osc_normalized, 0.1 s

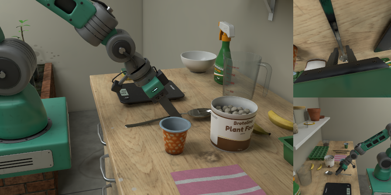R 482 -20 932, 59 0 -81, 0 100 0, 28. Camera 201 -785 1334, 23 89 -40, 97 -25 0

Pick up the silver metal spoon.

[0.000, 0.000, 0.000, 0.000, 0.000, 0.000, 1.00]
